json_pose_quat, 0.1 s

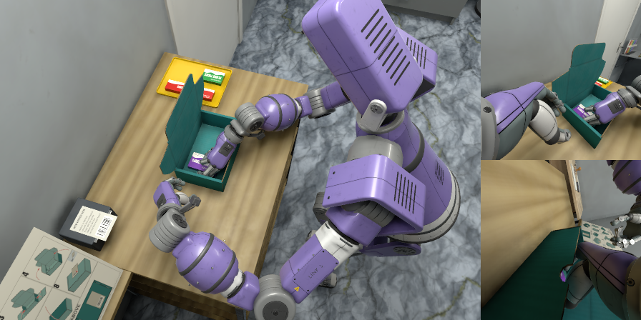R 517 50 883, 65 0 -76, 0 100 0, 66, tips 15 7 125, 24 87 125, 7 88 126, -10 41 63. L 505 215 1021, -24 -52 -82, -91 42 0, 34, tips 15 -22 125, 24 -71 126, 6 -71 125, -10 -40 66. Base. Camera 225 572 1994, 15 -45 -88, -96 -29 -2
{"right": {"position": [0.517, 0.050, 0.883], "rotation": [0.344, -0.001, 0.939, 0.001], "gripper": 0.066, "thumb": [0.015, 0.007, 0.125], "index": [0.024, 0.087, 0.125], "middle": [0.007, 0.088, 0.126], "ring": [-0.010, 0.041, 0.063]}, "left": {"position": [0.505, 0.215, 1.021], "rotation": [0.255, 0.514, -0.803, 0.162], "gripper": 0.034, "thumb": [0.015, -0.022, 0.125], "index": [0.024, -0.071, 0.126], "middle": [0.006, -0.071, 0.125], "ring": [-0.010, -0.040, 0.066]}, "base": [0.000, 0.000, 0.000]}

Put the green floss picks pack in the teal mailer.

{"right": {"position": [0.516, 0.050, 0.891], "rotation": [0.342, 0.000, 0.940, 0.002], "gripper": 0.065, "thumb": [0.016, 0.007, 0.125], "index": [0.024, 0.086, 0.125], "middle": [0.006, 0.087, 0.126], "ring": [-0.010, 0.040, 0.066]}, "left": {"thumb": [0.015, -0.023, 0.125], "middle": [0.006, -0.072, 0.125], "ring": [-0.010, -0.040, 0.067]}}
